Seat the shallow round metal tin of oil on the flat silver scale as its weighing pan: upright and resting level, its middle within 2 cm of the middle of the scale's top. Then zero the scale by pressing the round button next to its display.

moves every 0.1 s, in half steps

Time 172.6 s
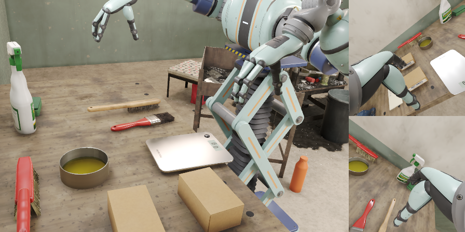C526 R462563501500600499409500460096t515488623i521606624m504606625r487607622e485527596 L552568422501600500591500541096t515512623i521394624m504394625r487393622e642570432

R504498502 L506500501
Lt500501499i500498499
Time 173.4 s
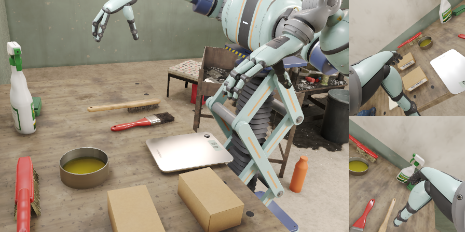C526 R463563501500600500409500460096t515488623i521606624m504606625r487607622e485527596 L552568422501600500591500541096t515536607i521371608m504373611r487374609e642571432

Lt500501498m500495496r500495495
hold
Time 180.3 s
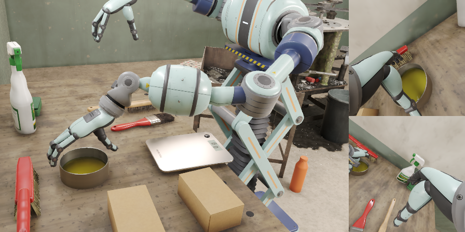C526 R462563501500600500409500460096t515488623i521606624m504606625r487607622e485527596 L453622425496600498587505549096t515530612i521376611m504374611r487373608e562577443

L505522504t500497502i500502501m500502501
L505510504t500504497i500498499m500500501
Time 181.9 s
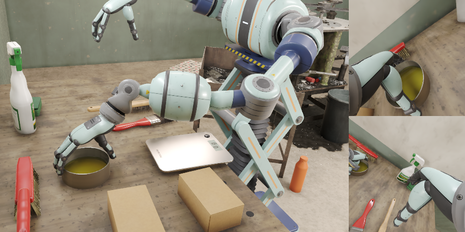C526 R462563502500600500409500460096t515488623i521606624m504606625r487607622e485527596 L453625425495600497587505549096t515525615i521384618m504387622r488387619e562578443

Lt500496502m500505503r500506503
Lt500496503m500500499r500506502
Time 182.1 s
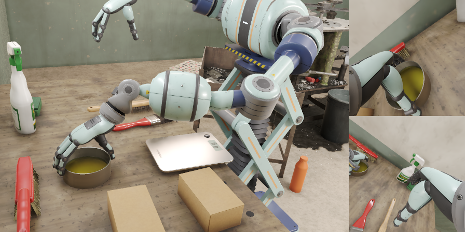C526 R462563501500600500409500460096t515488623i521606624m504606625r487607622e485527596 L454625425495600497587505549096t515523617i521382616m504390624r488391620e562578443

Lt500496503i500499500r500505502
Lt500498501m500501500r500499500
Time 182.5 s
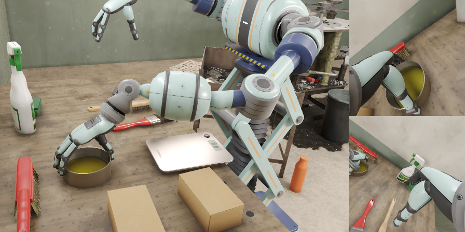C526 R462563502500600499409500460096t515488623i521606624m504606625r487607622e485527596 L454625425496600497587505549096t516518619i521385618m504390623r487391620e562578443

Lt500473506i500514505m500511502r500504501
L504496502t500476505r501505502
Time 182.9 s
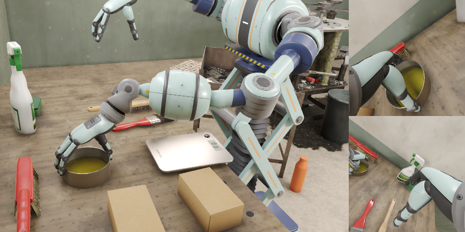C526 R462563501500600500409500460096t515488623i521606624m504606625r487607622e485527596 L454625425496600498587505549096t517516620i521389620m503389624r487390620e562578443

L504476502t498476504m501515503r501508502
L508462505m501515502r502508502
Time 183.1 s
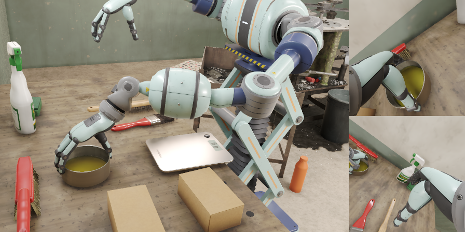C526 R462563501500600500409500460096t515488623i521606624m504606625r487607622e485527596 L454623425496600498587505549096t517515621i521389620m504389624r486391620e562577443

L513446506
L532444513500502500500t496477503
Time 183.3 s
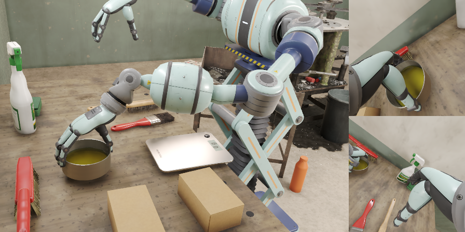C526 R462563501500600500409500460096t515488623i521606624m504606625r487607622e485527596 L455617426495600497587505549096t518515621i521389619m504389624r486391620e563575442

L556454526500506500500
L582472536500510500500t494478503r502509502
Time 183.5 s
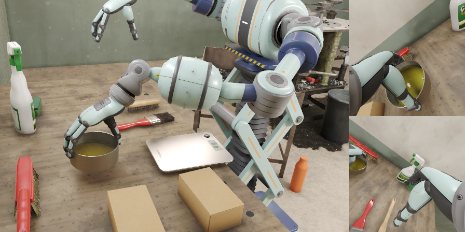C526 R462563502500600500409500460096t515488623i521606624m504606625r487607622e485527596 L461613429495600497588505547096t518514621i521388619m504388624r486390620e568574438

L598486543500510500500
L604494545500512500500e571504470
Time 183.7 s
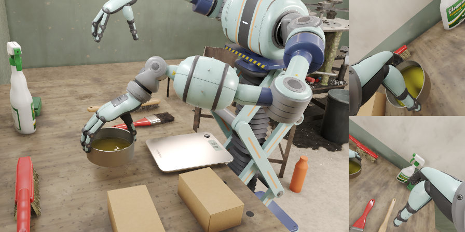C526 R462563501500600500409500460096t515488623i521606624m504606625r487607622e485527596 L471612433495600497590506543096t517514621i521388619m504388623r486390620e577575434

L604498548502514499500e573498473
L604498548502516499500e575496476
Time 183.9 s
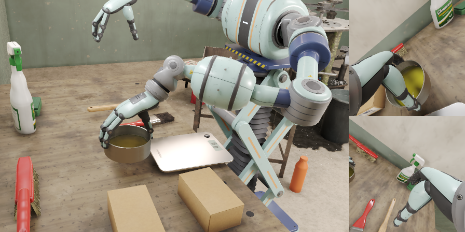C526 R462563501500600500409500460096t515488623i521606624m504606625r487607622e485527596 L482612438495600497592506538096t517514621i521388619m504388623r486390620e587574430

L604498548502516499500t493479503i499512504m501517503r503510503e569496482
L605500547502516499500e571494486
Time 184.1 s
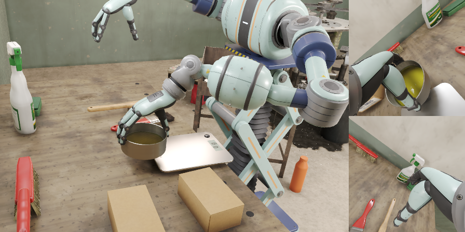C526 R462563501500600500409500460096t515488623i521606624m504606625r487607622e485527596 L492612443495600498594506533096t516514621i521388619m504388623r487389620e596573428

L604500545502516499500e571486489
L601502545502516499500
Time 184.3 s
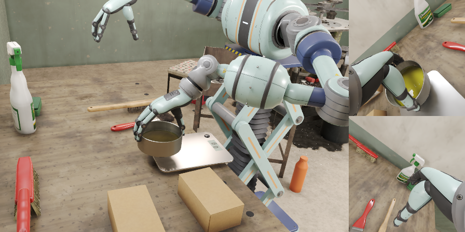C526 R462563501500600500409500460096t515488623i521606624m504606625r487607622e485527596 L502613447495600498596506527096t515514621i522388619m504388624r487389620e606571426

L595504542502514499500t495480503r503512503
L582506536500514500500
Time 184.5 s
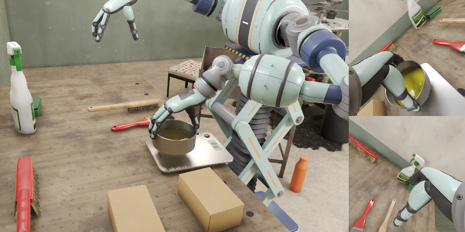C526 R462563501500600500409500460096t515488623i521606624m504606625r487607622e485527596 L512613452495600499597505523096t515515621i522388619m504388624r487390620e614568426

L567508528500512500500
L550510523502510499500
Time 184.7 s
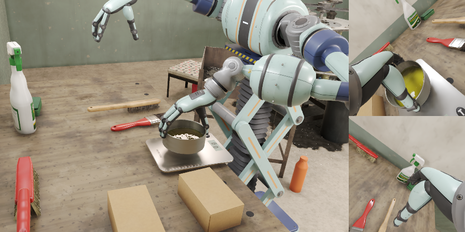C526 R462563501500600500409500460096t515488623i521606624m504606625r487607622e485527596 L518615455495600499598506519096t515515621i522389620m504389624r487390620e621566426

L534508516502506499500
L520506509500504500500
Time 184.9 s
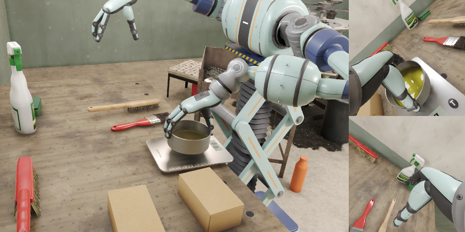C526 R462563501500600500409500460096t515488623i521606624m504606625r487607622e485527596 L521615456495600499598505517096t515515621i522389620m504389624r487390620e624564426

hold
hold
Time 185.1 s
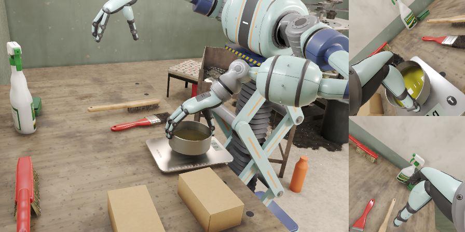C526 R462563501500600500409500460096t515488623i521606624m504606625r487607622e485527596 L521616456495600499599505516096t515515621i522389620m504389624r487390620e625564426

L503496501
hold
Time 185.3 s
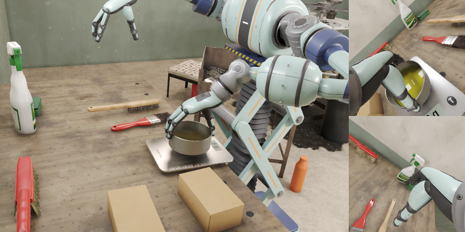C526 R462563501500600500409500460096t515488623i521606624m504606625r487607622e485527596 L521616456495600499599505516096t515515621i522389620m504389624r487390620e625564426

L504500502
L502504503
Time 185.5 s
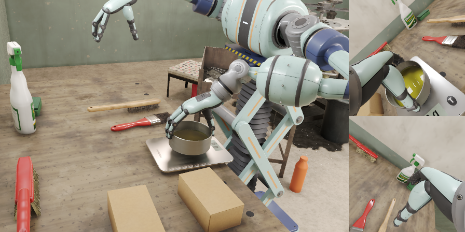C526 R462563501500600500409500460096t515488623i521606624m504606625r487607622e485527596 L521616456495600499599505516096t515515621i522389620m504389624r487390620e625564426

L501508502t496480503i498511503m501516502r503513503
L500508500
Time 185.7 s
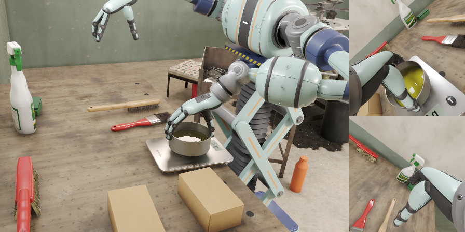C526 R462563501500600500409500460096t515488623i521606624m504606625r487607622e485527596 L521617456495600499599505516096t515515621i522389620m504389624r487390620e625564426

L501508502
L504508502
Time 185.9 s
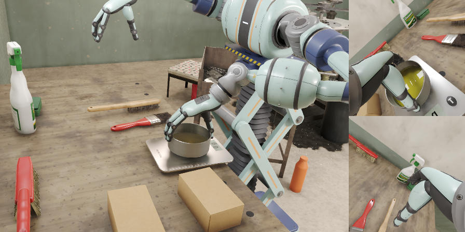C526 R462563501500600500409500460096t515488623i521606624m504606625r487607622e485527596 L521618456495600499599505516096t515515621i522389620m504389624r487390620e625565426

L504510502
L503510501
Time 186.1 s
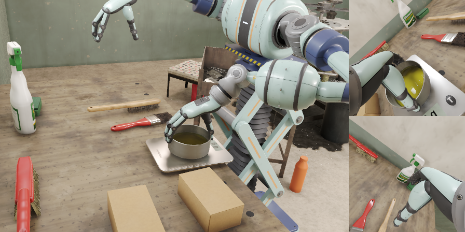C526 R462563501500600500409500460096t515488623i521606624m504606625r487607622e485527596 L521620456495600499599505516096t515515621i522389620m504389624r487390620e625565426

L503508501
L503506501
